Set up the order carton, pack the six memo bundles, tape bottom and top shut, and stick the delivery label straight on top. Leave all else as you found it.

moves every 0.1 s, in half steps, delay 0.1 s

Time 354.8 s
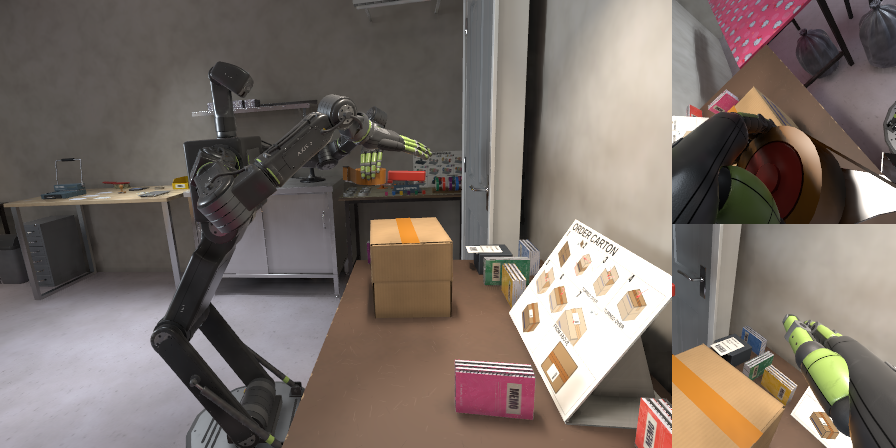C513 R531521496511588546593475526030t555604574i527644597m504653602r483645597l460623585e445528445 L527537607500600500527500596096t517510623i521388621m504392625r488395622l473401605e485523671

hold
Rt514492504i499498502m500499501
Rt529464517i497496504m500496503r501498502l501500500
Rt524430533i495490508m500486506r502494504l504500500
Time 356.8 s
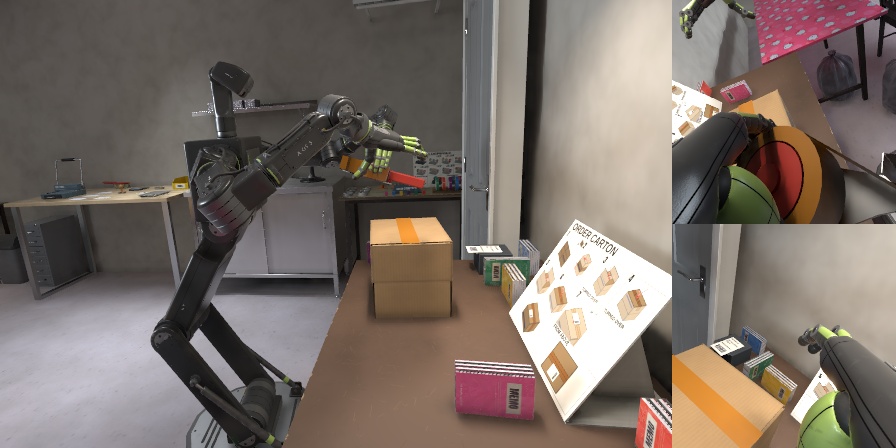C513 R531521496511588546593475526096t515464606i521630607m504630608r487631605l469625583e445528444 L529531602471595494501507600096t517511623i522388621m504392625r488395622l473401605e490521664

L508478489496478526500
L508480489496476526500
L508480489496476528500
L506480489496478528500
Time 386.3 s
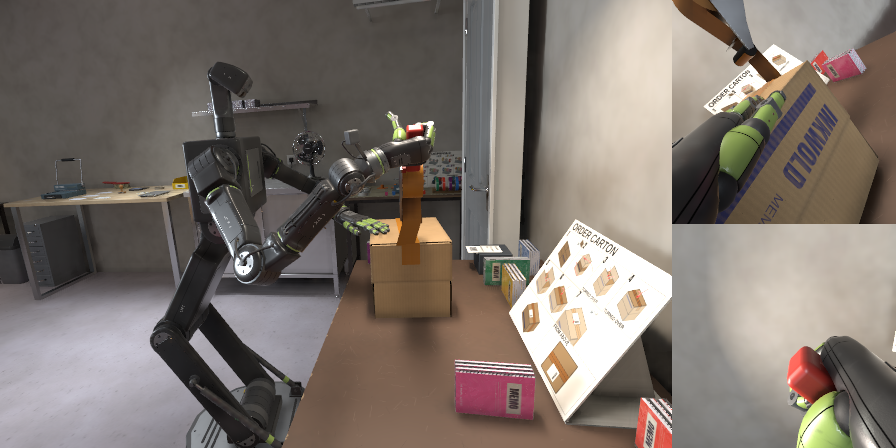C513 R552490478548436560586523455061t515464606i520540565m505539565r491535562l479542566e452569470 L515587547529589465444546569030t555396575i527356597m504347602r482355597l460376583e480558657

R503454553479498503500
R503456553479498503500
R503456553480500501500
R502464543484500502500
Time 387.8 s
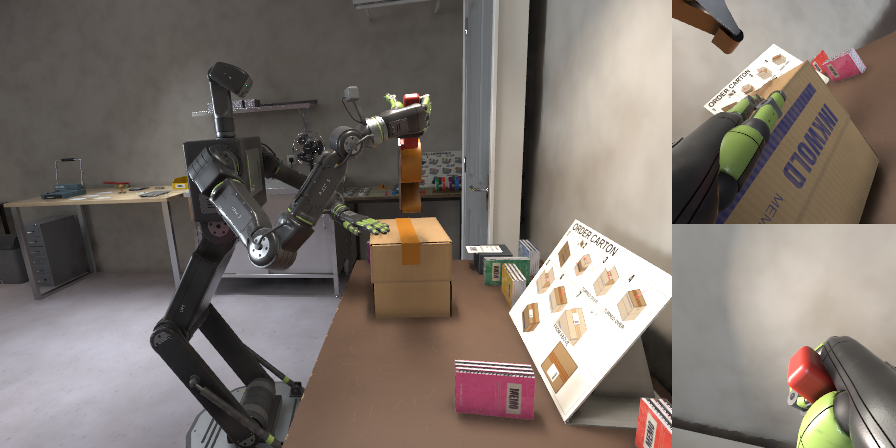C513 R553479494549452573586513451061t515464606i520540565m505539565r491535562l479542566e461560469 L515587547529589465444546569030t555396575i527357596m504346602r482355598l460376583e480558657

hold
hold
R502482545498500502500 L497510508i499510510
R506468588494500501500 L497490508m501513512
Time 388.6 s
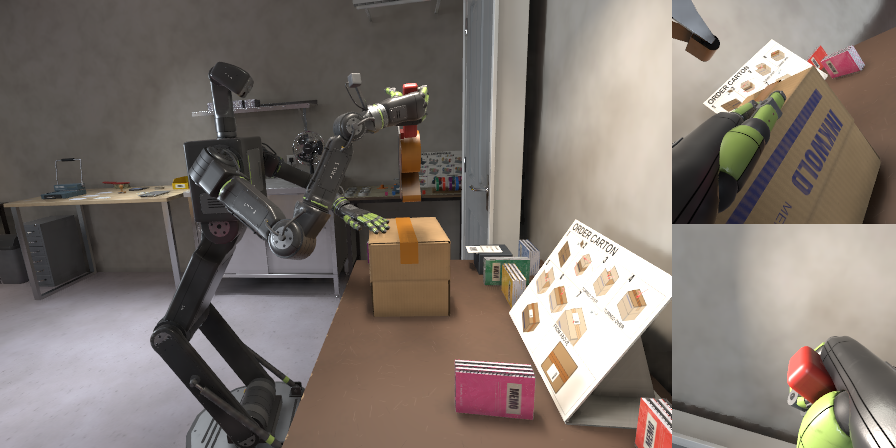C513 R555472514549461578586508450061t515464606i520540565m505539565r491535562l479542566e473555478 L516582550526591469442541571020t555396575i526365606m506356611r483360602l460376583e482553659

R499456593470498500500 L505444583i501494494m499491492r500496496e482438574
R499464583470498498500 L507446584t500500499i501493493m499491491e473440575
R496476572470498496500 L509448580500500502500i501494494m499492492r500499499e468440570
R493486562471496494500 L510448574497500504500m500495495
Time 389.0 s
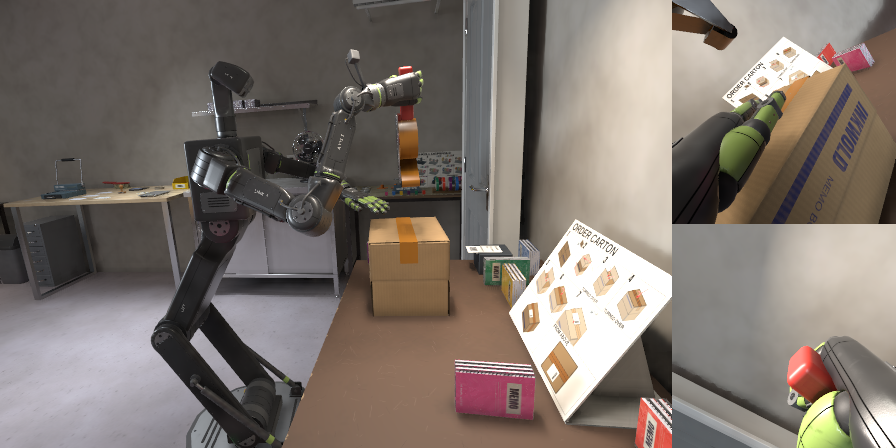C513 R556464533548477584586498450061t515464606i520540565m505539564r491535562l479542566e483543483 L517572564525592470442540571024t555396575i526361602m505353609r483356598l460376583e479540675

R491496551469494490500 L509450568497500506500
R486506541470492486500 L510454562497498510500
R482516528470492484500 L513456552494496511500
R481524522468492481500 L514458544492494515500
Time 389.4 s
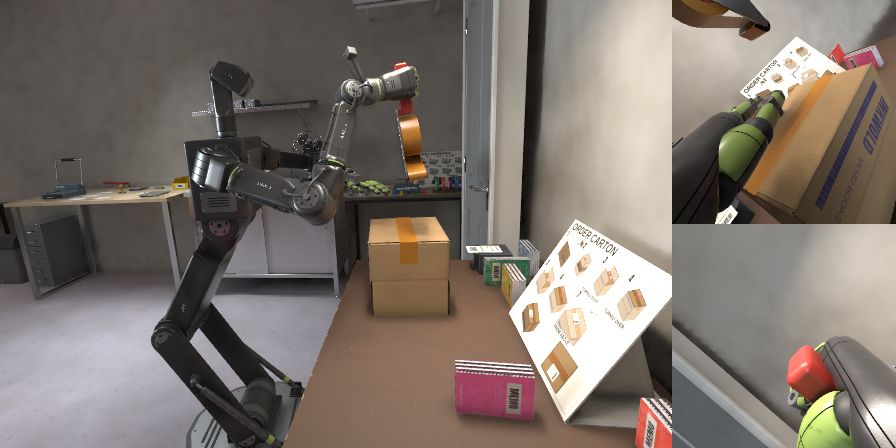C513 R555463546545493589587481455061t515464606i520540565m505539564r491535562l479542566e485538484 L520562580522592468440539570030t555396574i527356597m504347602r482355598l460376583e470528687

R479530517468490481500 L513462536491494519500
R478530515468488481500 L514464528491494521500
R478530515469490479500e479490461 L515466522489492525500
R477530517467490479500e481490465 L516468516486490526500
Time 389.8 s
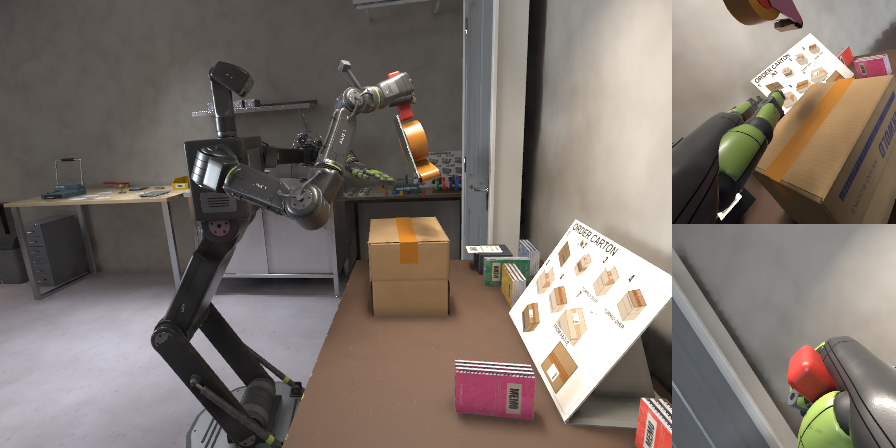C513 R551470551539508592586460467061t515464606i521540564m505539564r491534562l479542566e482538478 L523553590512592463433535565030t555396574i527356597m505346602r482355598l460376583e465522692

R477528517467490479500e484488471 L516470512486488528500
R477528517469488479500 L516468512486490528500
R477530517467488479500 L516470512484490528500
R477530517467490479500 L514470512486490528500
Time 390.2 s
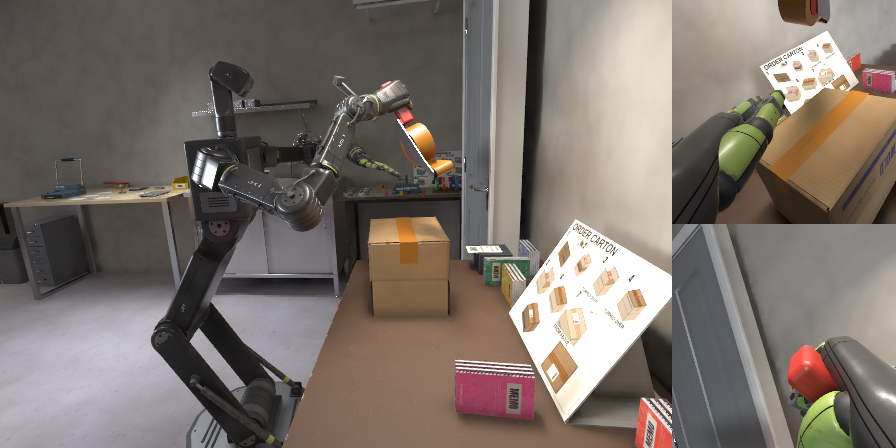C513 R546479555534526591579440488061t515464606i521540564m505539564r491534562l480542566e478536471 L527545593495588453421525555030t555396574i527356597m505346602r482355598l460376583e466520692

R477528517467490479500 L514470512486490528500
R477530519467490477500 L516470512486490528500
R477530519467490477500 L516470512486488528500
R477530519465490479500 L516470512486488528500e509488495
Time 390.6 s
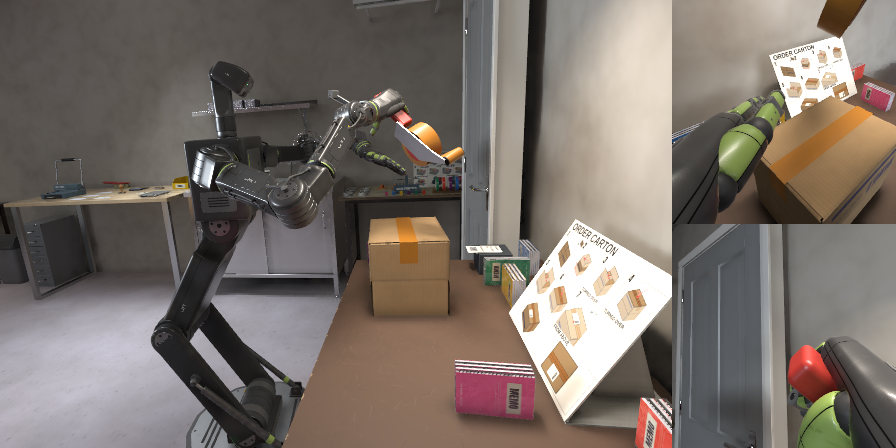C513 R542487559532541585568428509061t515464606i521540564m506539564r491534562l480542566e475533467 L530539596480579442412512547030t555396574i527356597m505347602r482355598l460376583e467519691

R475530519465488479500 L514472512484490528500e509492493
R475530521467488477500 L514470512484490528500
R477528519467490477500 L514470512486490528500
R477532519465490477500 L514472512486490528500
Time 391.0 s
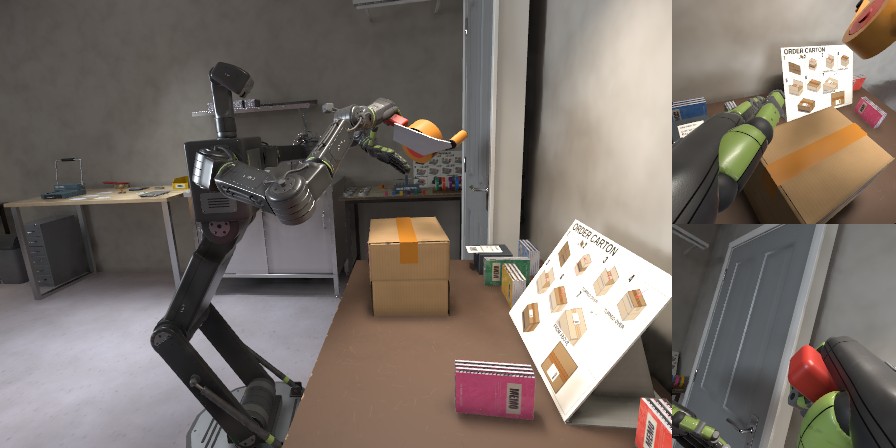C513 R538495563533555577555423531061t515464606i521540564m506539564r491534562l480541566e474531465 L534532598470566432408497539030t555396574i527356597m505346602r482355598l460376583e469518689

R475530519465490477500 L514472512486490528500
R475530521465490477500 L514472512486490528500
R475532521465490477500 L514472512486488528500
R475530519467490477500 L514472512486488528500
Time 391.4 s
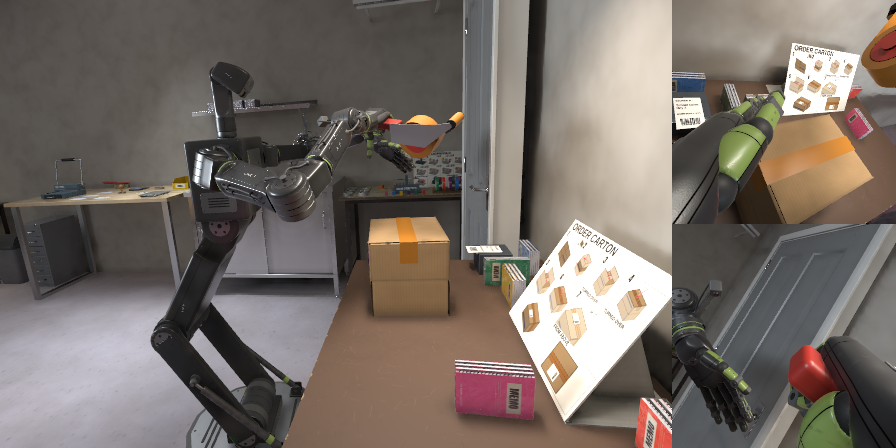C513 R534503567538566565540425553061t515464606i521540564m506539564r491534562l480541566e475529466 L538526601462551423408481533030t555396574i527356597m505347602r482355598l460376583e471517688

R475530519467488477500 L512472512486490528500
R475530519467488477500 L512472512486490526500
R475532521465490477500 L512472512486490526500
R475532521465490477500 L512472512486490528500
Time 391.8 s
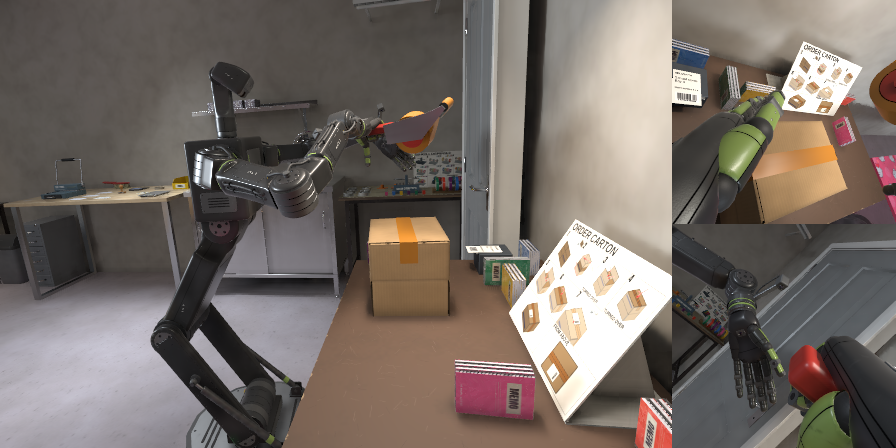C513 R529511571544573552523435572061t515464606i521540564m506539564r491534562l480541566e476527467 L541520603460533415411464528030t555396574i527356597m505347602r482355598l460376583e473517686

R475532521467490477500 L513472510484490528500
R475532519467490477500 L513470510484490528500
R475532519467490477500i500503499m500502499r498504497 L513472510486490528500
R475532519467490477500i500505499m500503499 L511472510486490528500
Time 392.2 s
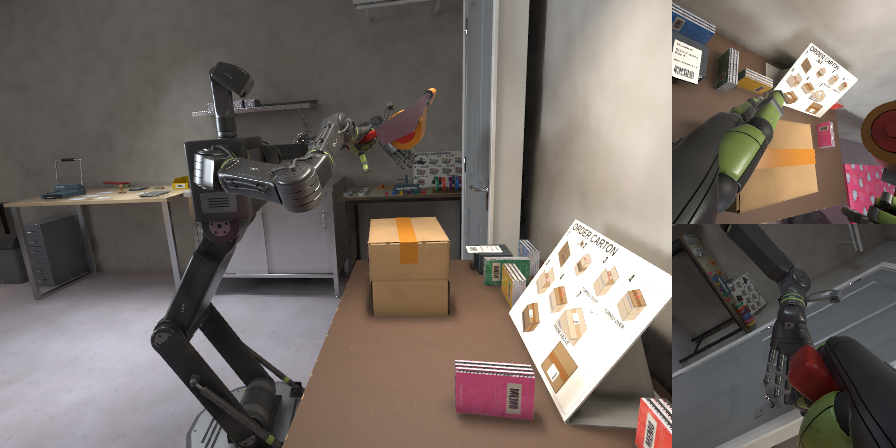C513 R525520575552576537508452587061t515464606i521540564m506539564r491534562l480541566e479525470 L545513606461514409419448526030t555396574i527356597m505346602r482355598l460376583e474516685

R473532518467490477500i500505499m499504499r497503497 L511472510486488528500e505488495
R473532518467490477500m499504497r497503495 L511472510486488528500e503488496
R475532519467490477500i500503496r498502493 L511472510486490528500e507492493
R475532517471490480500i500502494m500503494r499502492 L509476509486490526500e509498493
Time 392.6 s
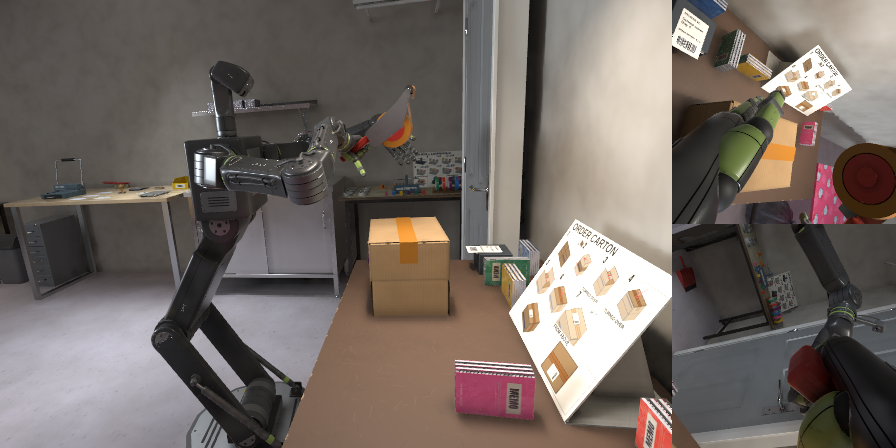C513 R521527578561575525497470595063t515464606i520542566m505541566r490535563l479542566e483522474 L548508608467499406428436526030t555396574i527356597m505347602r482355598l460376583e475514684

R484516510482494487500 L503482505492494515500e507496495
R494502501493498495500 L500492500
Ri501500498m500500498r500504496
R497496495i501501497r501504496
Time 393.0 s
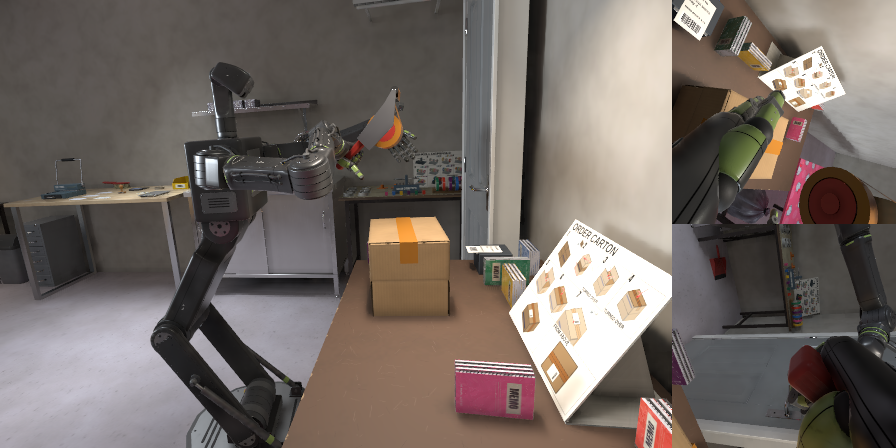C513 R518533582568572516489488599062t515464606i520542565m505541565r490535562l479542566e485520478 L550503610473487405437428528030t555396574i527356597m505347602r482355598l460376583e475513684

R497496495499500496500i501501496m501500497
Ri501502495m501501495r501503494
Ri500502494m501502494r500502493 Lt504502501i500501501
R496496499m500502494r498501492 Lt524521510i498504504m500503502r500501500
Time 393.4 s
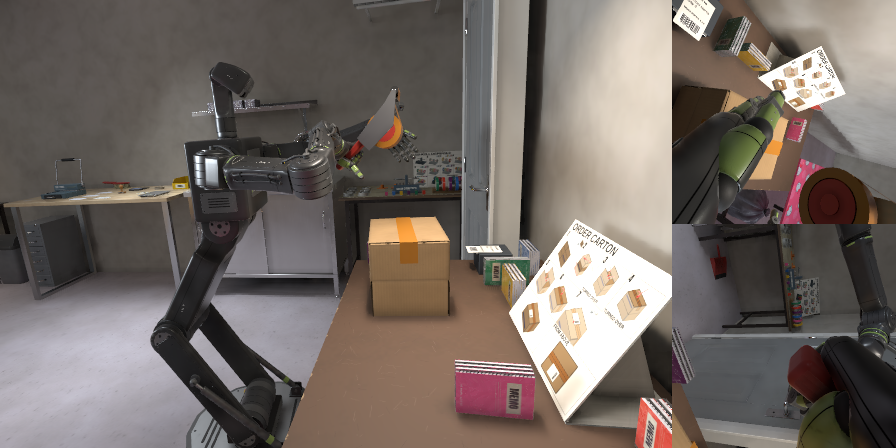C513 R518533581568571516489488599062t515464606i521541565m506540565r491535563l480542566e485520477 L550503609473487405437428528030t555396574i527356597m505347602r482355598l460376583e475513684

Lt530553526i496507506m500508505r502504503l502500500
R496496497498500498500 Lt510586539i495509507m499518506r504509505l505500500
Lt466604533i496509506m499518503r504509504l508499500
Lt434593511i498507504m500511500r503509503l507499499
